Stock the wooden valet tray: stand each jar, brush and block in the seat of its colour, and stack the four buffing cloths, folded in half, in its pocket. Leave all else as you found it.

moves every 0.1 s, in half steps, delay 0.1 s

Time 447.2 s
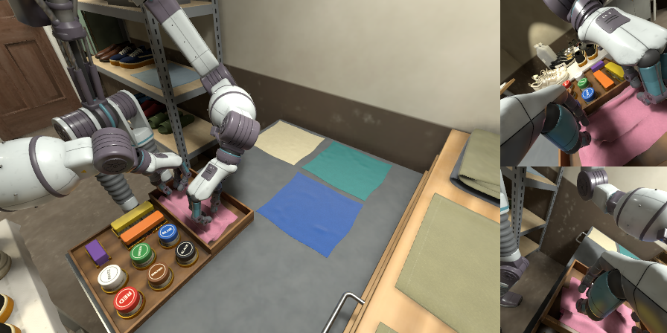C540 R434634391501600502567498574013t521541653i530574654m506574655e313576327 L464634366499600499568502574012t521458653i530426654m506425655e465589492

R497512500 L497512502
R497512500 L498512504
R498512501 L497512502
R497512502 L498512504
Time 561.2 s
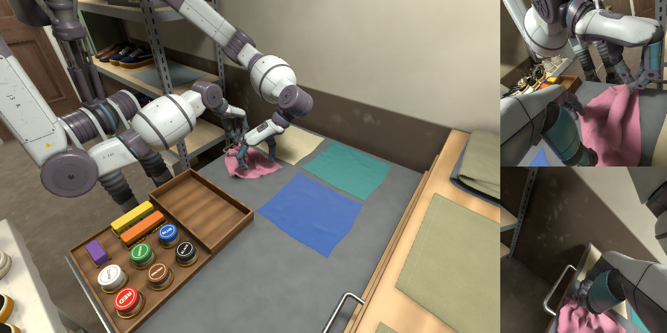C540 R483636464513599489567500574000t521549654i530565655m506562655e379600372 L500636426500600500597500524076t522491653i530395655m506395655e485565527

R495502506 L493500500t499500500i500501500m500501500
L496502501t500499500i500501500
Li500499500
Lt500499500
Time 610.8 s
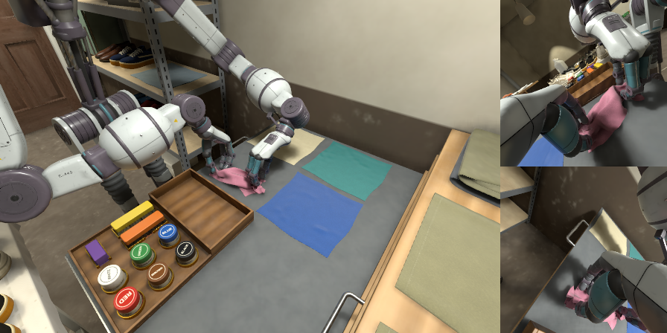C540 R466642425500593464570526567025t521535654i530580655m506580655e366595349 L501642410482596481565526571025t522465653i530419654m506419655e474575528

hold
hold
R500502500 L500502500
R500508500 L497508500
R499512498 L497512500
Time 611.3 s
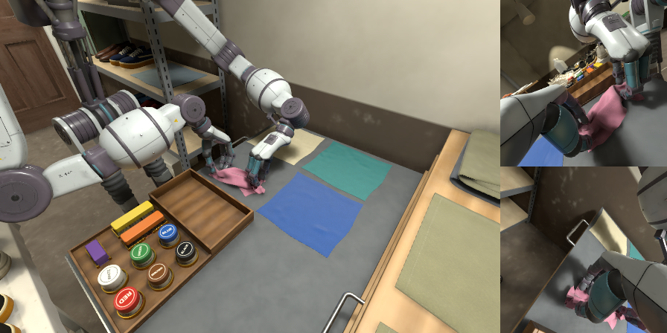C540 R466642425500593464570526567025t521535654i530580655m506580655e366595349 L501642410482597481565526571025t522465653i530419654m506419655e474575528

R499512498 L497514500499500498500
R500510497 L500510500
R500508500502500499500
hold
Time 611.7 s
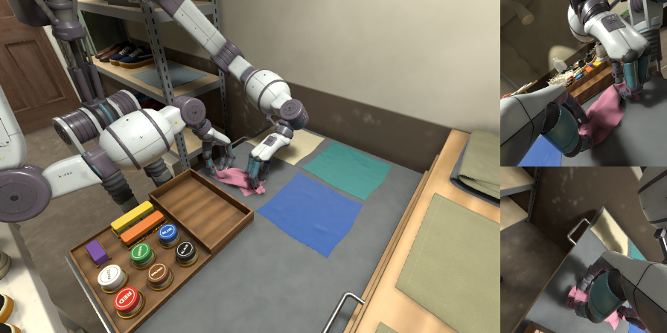C540 R466643424501593464570525567024t521535654i530580654m506579654e366595349 L500644410483597480565526571024t522464653i530419654m506419655e473576528

Rm500503501 L499506498t500502501
Ri500502500 L499504498
R499504498
Ri500503501m500504502
Rm500505502
Lt500503500
R500504500498500501500t500499500i500504501m500506502
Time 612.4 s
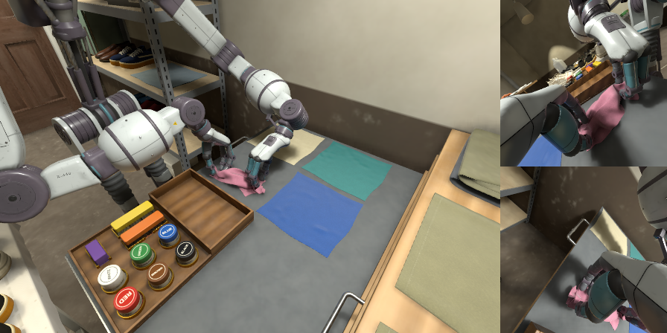C540 R466644424501594465570524567024t521535654i530580654m506579654e365595349 L500644410483597481565525571024t521464653i530419654m506419655e473576528

R504504502492500506500t500496500i501508501m500510502 L503504500498500504500
R506502505488502511500t500493499i501513500m500515501 L505504504
R507502510486504515500t500490499i501518500m500519500 L509504506496500505500t500502501
R506504513486504515500t500489500i500522500m500520500 L510504508496500505500t500503501
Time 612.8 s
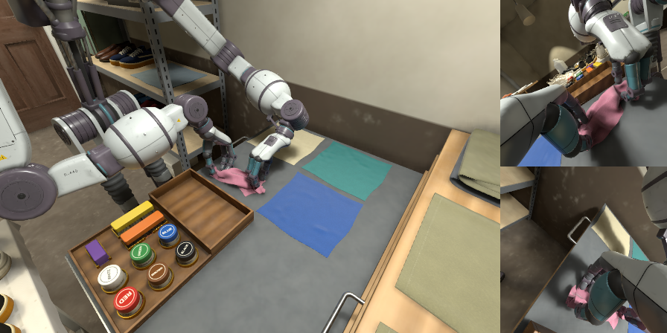C540 R466643425497592460570531565036t521530653i530583654m506590655e368595351 L501644410482596480565527571024t521463653i530419654m506419655e473576527

R509504516486504512500i500524501m500506500 L514504510496502505500
R511506519486504512500i500524501m500499500 L515506511496502505500t499506501
R512508521i501524501m500496500 L519508513497502502500
R513510522i501525502m500496500 L520508515498502501500t499507502
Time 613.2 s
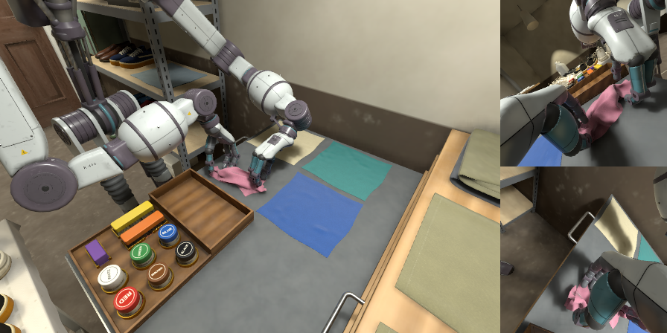C540 R467643427489587452569542559052t521521653i529588652m506599655e376596357 L503644411478595477565531570022t522461652i530419654m506419655e473576527

R513510522i502527502 L525510519500502500500t499509502
R514512527i502529502m500499500 L527510518500504500500t498512503
R516512530i502531501 L528510519t498514503
R517514532i503532501 L531510520500504500500t498517503
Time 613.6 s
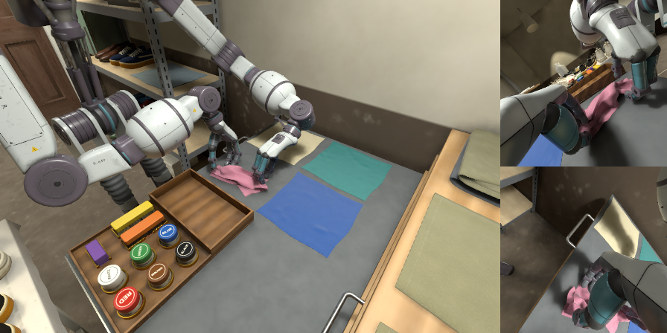C540 R469642431488587452569542559051t521520653i529588653m506596655e380597361 L506644414478595477566532568017t523457652i530419654m506419655e474575526

R518514533i503534501 L532512524502504499500t497519503
R520516535i504536501 L534514525502504499500t497521503
R522518536i504537500 L534514525502504499500t497523503
R525520539i504540500 L534514525500504500500t497525504
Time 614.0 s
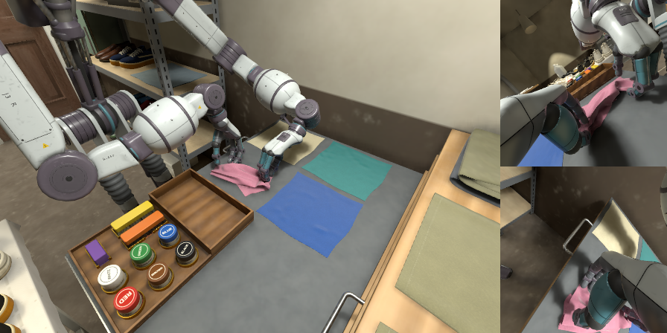C540 R472642436488587452569542559050t521520653i529586653m506596655e384597366 L511645417477595478568532566015t523455651i530419654m506419655e476574525

R525520539i504542499 L536514526500504500500t496528504
R524520542i504544499 L536516526t496529504
R524522542i505546498 L537516525502504499500t496532504
R526522540i505548498 L537516525502504499500t496533504
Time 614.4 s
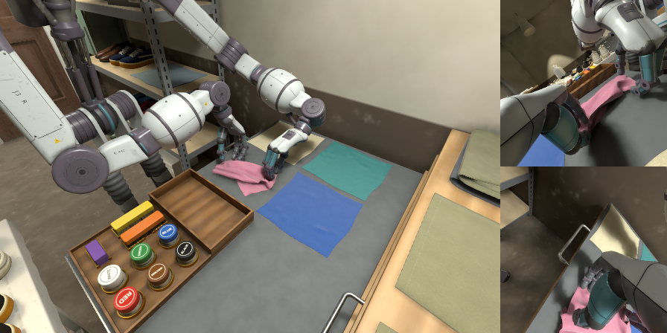C540 R476643443488587452569542559050t521520653i529585653m506596655e388597372 L516645421477595478569532564015t522455651i530419654m506419655e478573524

R524522537i505549497 L537516525502504499500t496536504
R524522537 L536516526t496537504
R522522536 L534516525503502500500t497539504
R522522536 L533516526502504499500t497540503
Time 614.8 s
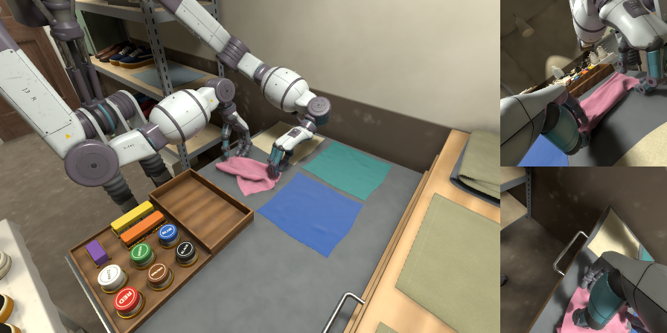C540 R480643449488587452569542559049t521520653i530584653m506596655e392597377 L521644424476595479571532563017t522457651i530419654m506419655e480572522

R520520532 L530518523t497541503
R518520529 L529518524500502500500t497542502
R518520526 L527516521t497542502
R516518523 L524516520t498542502
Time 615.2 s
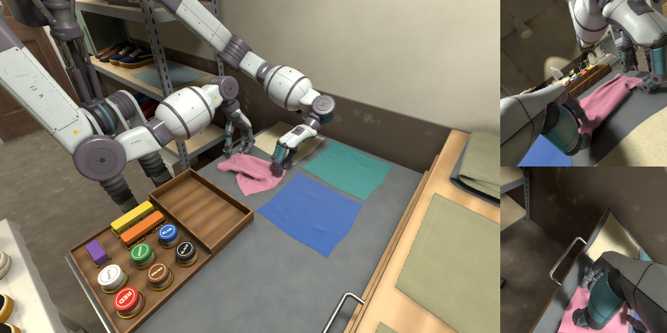C540 R483643454488587452569542559050t521520653i530586653m506596655e395596382 L524644427476595479573532561021t521460652i530419654m506419655e482571521

R513518518 L521516517503500500500t498541501
R510516515 L519516516
hold
R509518509i504546497 L512520511500500500500t499536500
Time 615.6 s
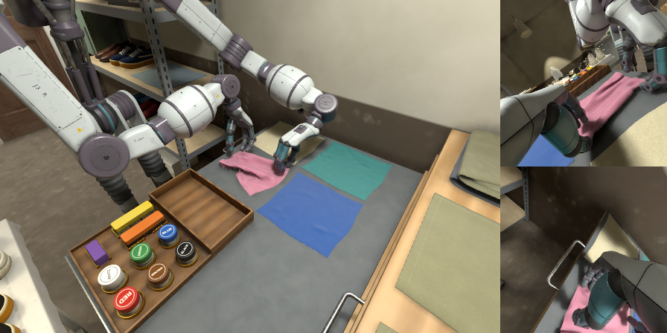C540 R484642456488587452569542559052t521520653i530589653m506596655e397596384 L526643428476595480573531561027t520467653i530419654m506419655e483570521

L512520511t500534500
Lt500533500
Lt500532501
Ri503545497 Lt500530501
Lt500529501
Lt500528501
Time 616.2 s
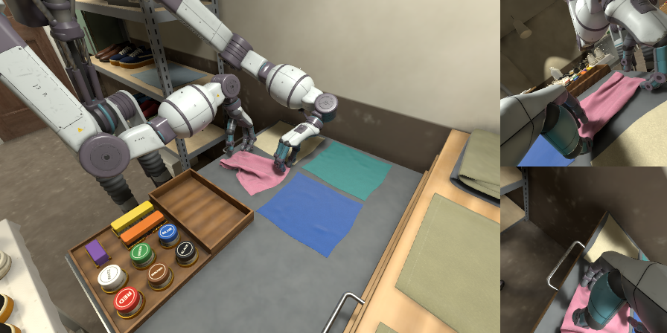C540 R484642456489587452568542560052t521520653i530590653m506596655e397596385 L526643428476595480573531561029t521468653i530419654m506419655e483570521

Lt500527501
Lt500526502
Lt500525502
Lt500525502
R506518505 L509518509t500524502
R506516505e510494493 L509516509
R505510504e516490484 L506510508t500523502
R503502500e518490477 L505500507501500502500t501522501
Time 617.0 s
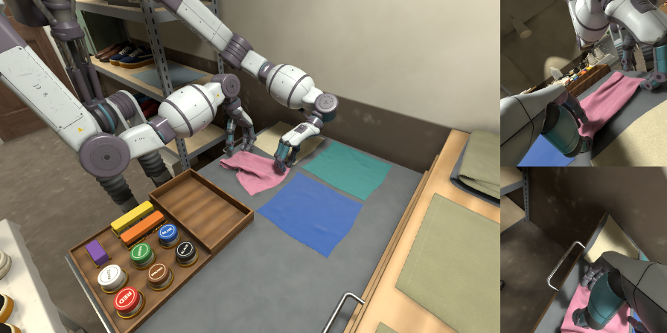C540 R484642456488587452568542560053t521520653i530591653m506596655e398596384 L526643428476595480573531561027t521467654i530419654m506419655e483570521

R497496495502500499500e506494474 L500492503503500500500t501520501
R489492491507498495500i502534496e486502466 L492486499505498497500t501515500
R479488488511498492500i502526496e467506460 L484478494507496493500t501506500
R469488487514496488500i501510498 L475476493508496490500t500491500
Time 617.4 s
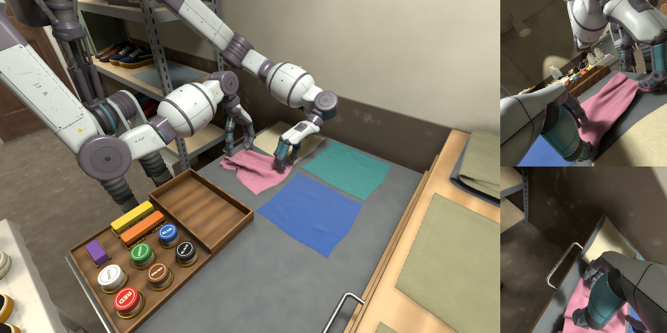C540 R483639455491588454569539561067t521520653i531619654m506596655e399594378 L526641428478596482573529562045t522485655i530419654m506419655e483569524

R467482484515496487500i499485503 L469476490509496489500t500482499
R464482484515494487500i498471504 L467482491510496490500t500482498
R467486484515494487500i498470503 L471484491510496490500t500488498
R472490488515496487500i499481500 L475486493509498491500t500494499
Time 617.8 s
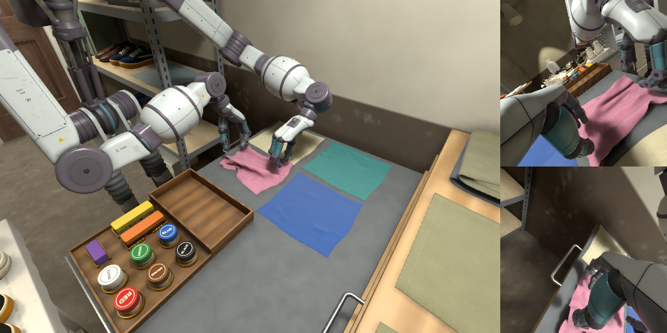C540 R478635453500593463570526567065t521520653i531615654m506596655e389596369 L521636427486598488573519565031t522471654i530419654m506419655e482567530

R479492490513496491500 L479492495507498493500
R485494493508498494500 L483496497505498497500
R490498497505498497500i500499500
R494502499 L496502501
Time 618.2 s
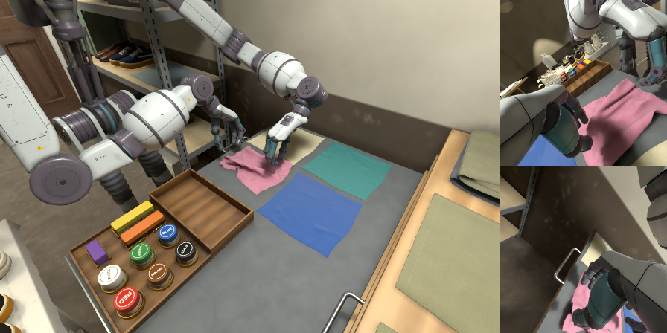C540 R474633451509595471569515570055t521520653i530596654m506596655e381597361 L517633426492599493573511567026t522465653i530419654m506419655e482566533

L498504501
L497504500500500500500
hold
hold
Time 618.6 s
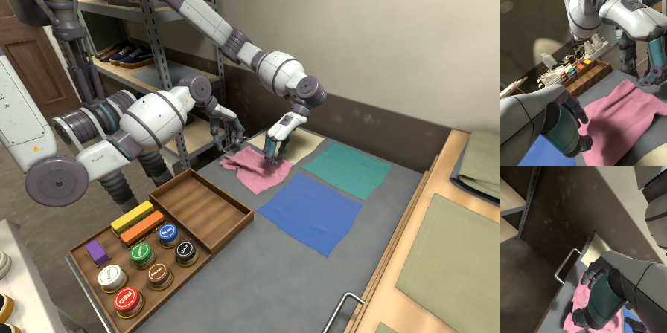C540 R473633450509596472569514571055t521521654i530596654m506596655e380597360 L517633425492599493573511568026t522465653i530419654m506419655e481566533

hold
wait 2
R498504501 L498504501
R497504502
L498504501
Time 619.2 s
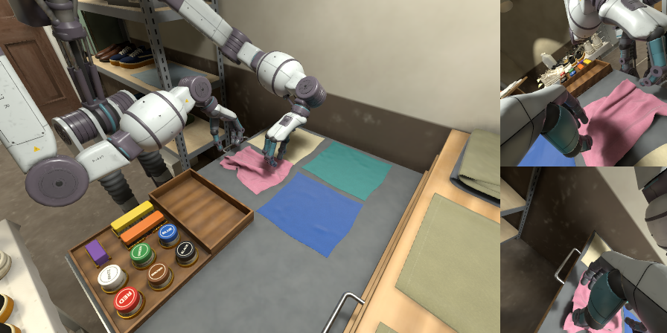C540 R473633451509596472569514571055t521521654i530596654m506596655e380597361 L517633425492599493573511568025t522465653i530419654m506419655e481566533

hold
R500502500
hold
Rt500497500i500503500m500503500 Lt500504500i500496500m500496500
R500500497503500500500t500493500i500506500m500506500 L498502497502500499500t500507500i500492500m500493500
R501502494507498500500t500490500i500509500m500509500 L491502491503498498500t500510500i500490500m500490500
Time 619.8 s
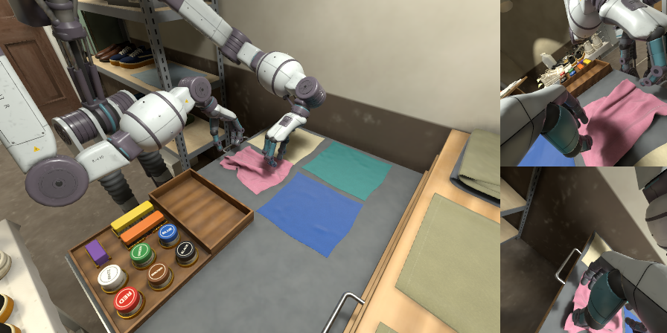C540 R473633451509596472569514571056t521520653i530596654m506597655e379597361 L517634425492599493573511568027t522466653i530419654m506418655e481566533

R502502489512498499500t500490500i500510500m500510500 L486502483505498494500t500511500i500489500m500489500
R504502485517498496500 L481504479507496493500t500511500i500489500m500489500
R505502482523496494500m500503500 L477504474509496491500t500512500i500489500m500489500
R506504477525496494500 L475504471509494491500t500512500i500489500m500489500
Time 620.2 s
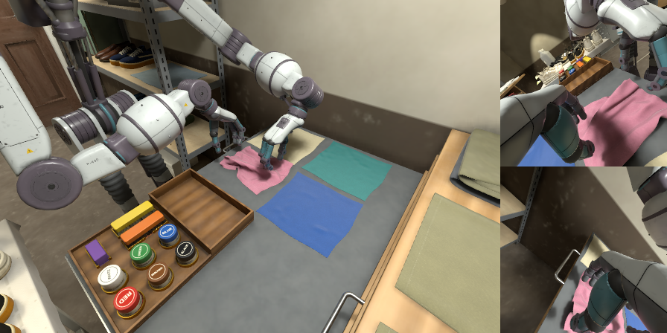C540 R474633449510597479568508572078t521509654i530607655m506608655e377596357 L515634423496600496572506569053t522478653i530405654m506405655e481566533

R507506475528496495500 L474504469510496490500t500511500i500490500m500490500
R508510477528496495500 L475506471510496490500
R509518481525498494500 L475508471509496491500
R506524488518500495500 L478510472509494491500t500501500
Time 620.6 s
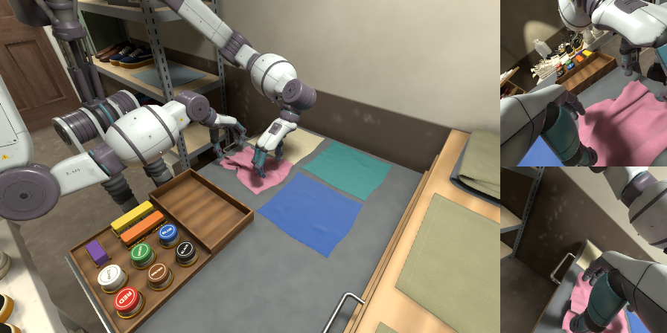C540 R475635446514599497566493574080t521508654i530608655m506608655e370594348 L510635417502600503570496571078t521491653i530393654m506393655e481568530

R504526495510500498500 L477516474509496491500
R503526500 L485522481505496494500
R502522503 L491526491
R501518504 L497524500
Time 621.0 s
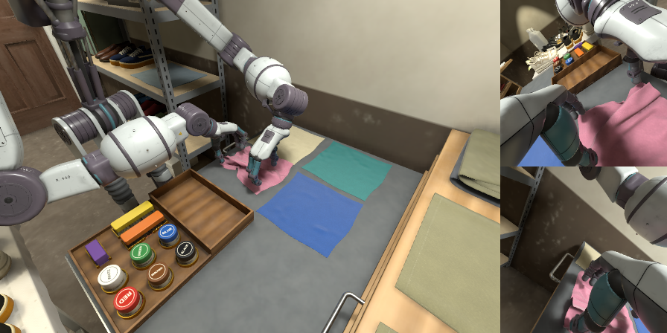C540 R477639444516598506566485574080t521508654i530608655m506608655e367593346 L506638413508599509567488573080t521492653i530392654m506392655e481570526

R501510502 L498518501
L500510500
hold
hold
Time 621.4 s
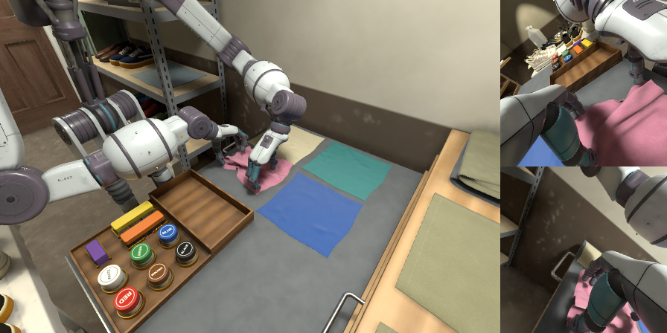C540 R477642445516598506566485574080t521508654i530608655m506608655e367594346 L506642412508599509567488574080t521492653i530392654m506392655e480571525

hold
Rt500499500
hold
L500498500
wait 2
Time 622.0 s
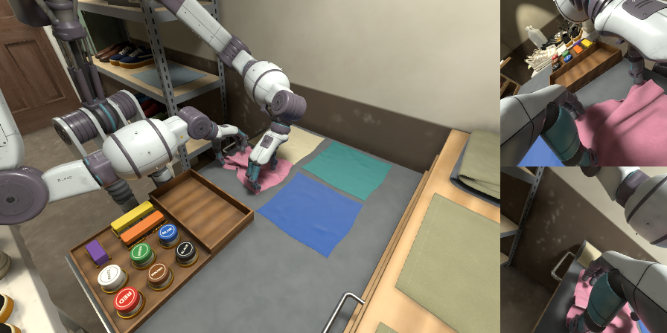C540 R477642445516598506566485574080t521507654i530608655m506608655e367594346 L506641412508599509567488574080t521492653i530392654m506392655e480571525

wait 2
R500504500 L500504500
R500508500 L500508500502500499500
R500512500 L500512500
R500512500 L500512500
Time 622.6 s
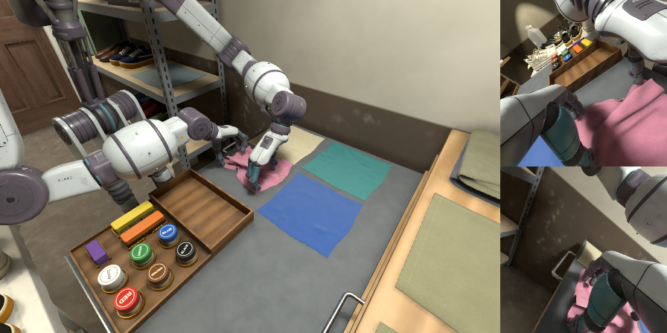C540 R477643445516598506566485574081t521507654i530608655m506608655e366594346 L506642412508599509567488573080t521492653i530392654m506392655e480571525

R500508500 L501510502
R500506500 L501508502
Rt501501500
R502504499 L501504502
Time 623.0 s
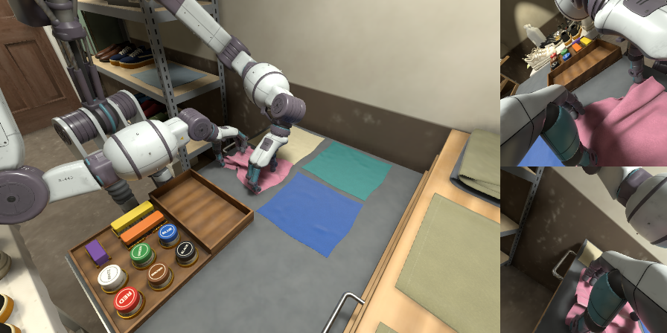C540 R477643445516599505566485574081t521507653i530608655m506608655e367594347 L506644412508599509567488573080t521492653i530392654m506392655e480572525

hold
L501504502
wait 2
R500502500 L500504500
R496502498
R494502495 L498502497m500499500
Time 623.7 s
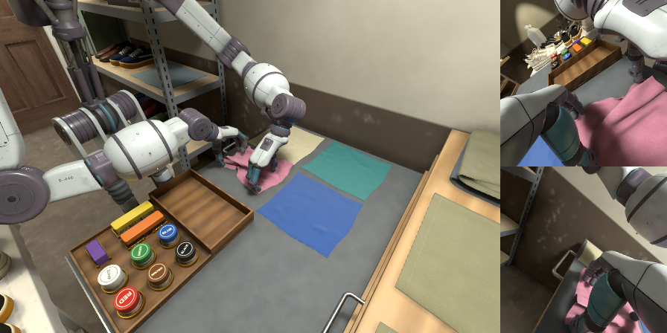C540 R477643445516599505566486574080t521507653i530608655m506608655e367594347 L506644412508599509567488574080t521492653i530392654m506392654e479572525

R490504492 L497502495i500499501
R486504490t501499499 L495504489
R482504488 L494504487
R480504485t502496500 L491504484i499495500
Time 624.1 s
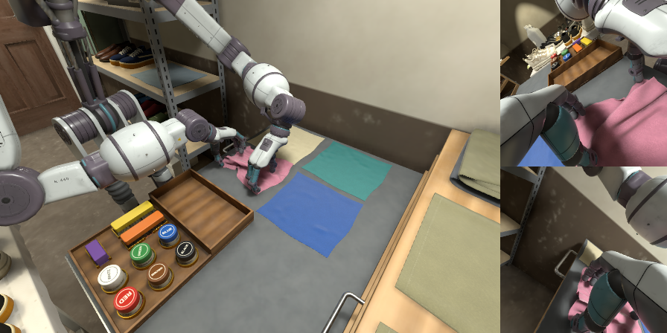C540 R475644444516599505566485574077t521511653i530608655m506608655e365594346 L505644411508599509567488573078t521492653i531396655m506392654e479572524

R479504483 L491504484
R476506483t502495500 L489504481i499493499
R476508483 L489504481i499492499
R475508481t502493500 L489504481i500492499
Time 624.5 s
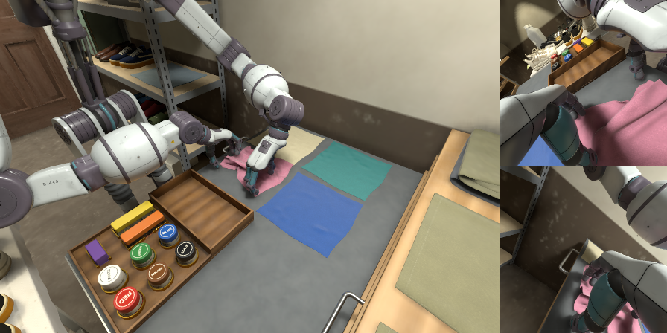C540 R471644441516598505566485574076t521512653i530608655m506608655e361593343 L503644409508599509567488573079t521492653i529395655m506392654e479573522

R472508481 L490504482i500492499
R473508482t501490500 L490504482
R476508483t502490500 L490504482
R479508483t502489500 L491504484i500494500
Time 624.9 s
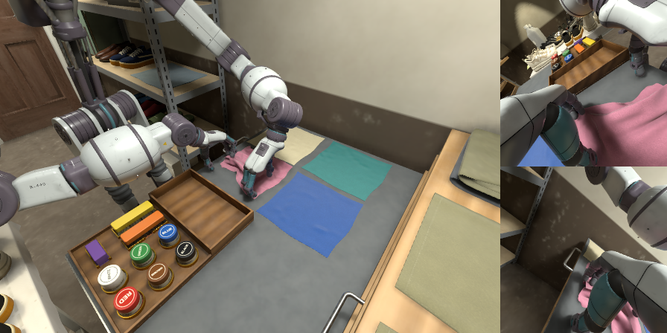C540 R466644438516599505566485574076t521512653i530608655m506608655e356592340 L502644406508599509567488573080t521492653i529392654m506393654e479574520

R480508485t502488500 L492504486
R484508487 L494504487
R488508489t502489500 L495504489
L497502492m500498501
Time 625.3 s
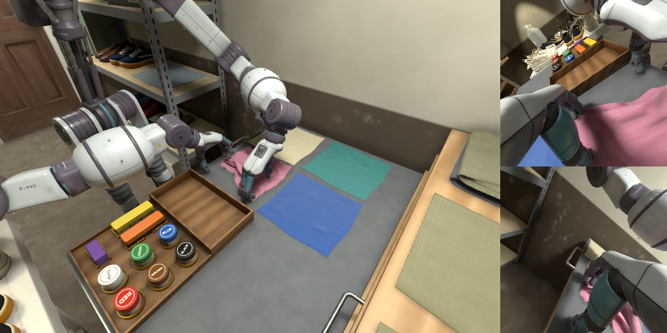C540 R463644436516599505566485574079t521509653i530608655m506608655e353590338 L501644404507599509567488573080t521492653i529392654m506392654e479575518

R494508495
R495506496 Li501495500
hold
Rt501492499
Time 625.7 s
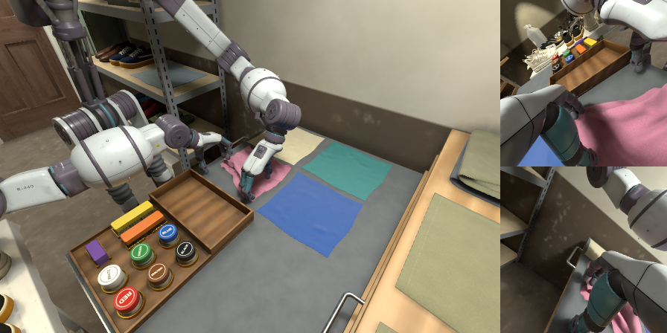C540 R462643435516599505566486574082t522506654i530608655m506608655e352590337 L500644403508599509567488573081t521492653i530389655m506392655e479575518

Li500498500
Rt501494499
Li500499500m500497500
Rt500496500
R500500500500500500500 Li500500499
R499500498t500497500
R499498498502500499500
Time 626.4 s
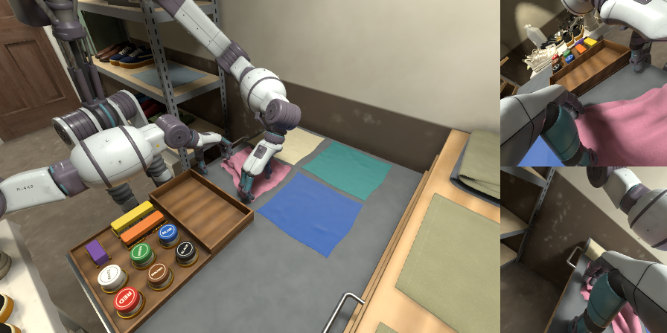C540 R462643435516599505566486574085t522502653i530608655m506608655e352590337 L500644403508599509567488573081t521492653i530390654m506392655e479575518

R497490500t500504500 Li500501500
R501482502t500505500 Li500502501m499498500
R509478506t500505500
R517478507
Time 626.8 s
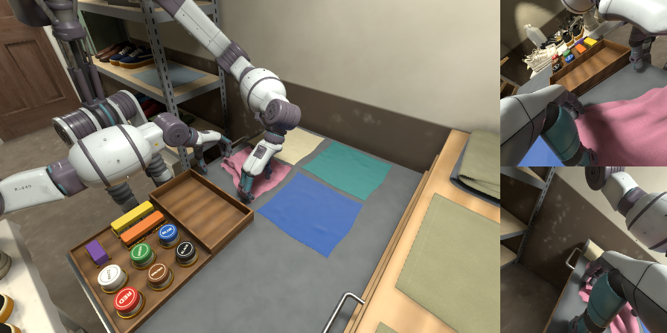C540 R462641435516598505566485574082t522506653i530608655m506608655e352590336 L500644403508599509567488573081t521492653i530390654m506392654e479575518

R525480512502498499500
R530484511 Li500501500
R531488513 Li500502500
R531488513
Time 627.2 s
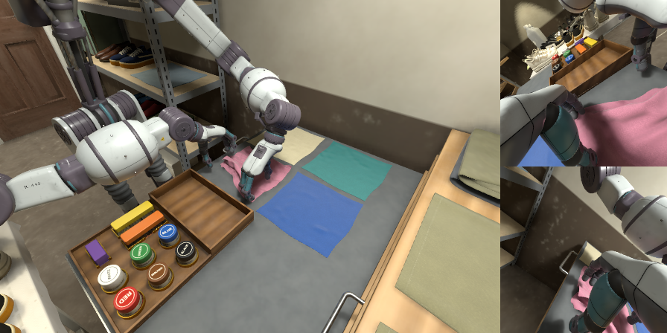C540 R467637437517598506565484574081t522507653i530608655m506608655e357590337 L500644403508599509567488573081t521492653i530391655m505391654e479575518

R531488513
R532488512
R527492511
R521492510 Lm500500501
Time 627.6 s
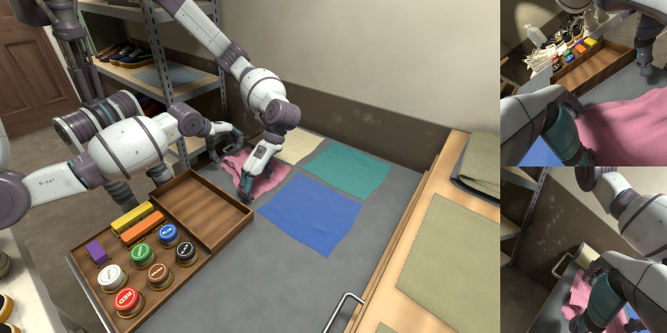C540 R474635439517598506565484574081t522507653i530608655m506608655e363591340 L500644403508599509567488573081t521492653i530391655m505391654e479575518

R515494507 Li500502500m501500500
R511496505
R507498503
R503500500
